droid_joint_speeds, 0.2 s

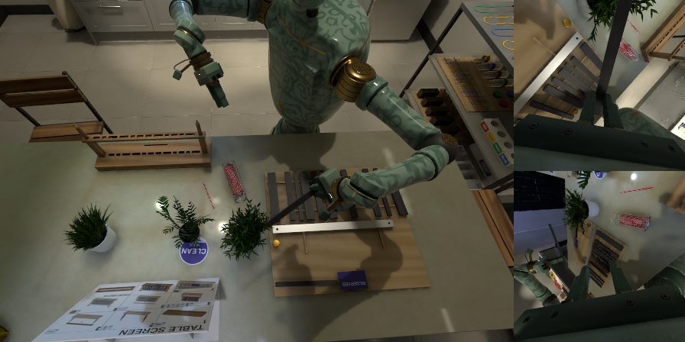R joints 107 27 -83 100 135 -70 -94, 455 47 377, -5 67 -74, 6 -73 -68, 36. L joints 105 97 -86 106 156 -111 52, 360 436 296, 4 -48 -88, 5 -87 48, 15. Torso joints 302. Base. Camera 702 600 1013, -28 -39 -88, -83 55 2

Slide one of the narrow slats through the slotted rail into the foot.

[0.00, 0.00, 0.00, 0.00, 0.00, 0.00, 0.00, 0.67, -0.07, -0.35, -0.06, 0.37, -0.21, 0.85, -1.35, 1.00, 0.000, 0.000, 0.000, 0.00]
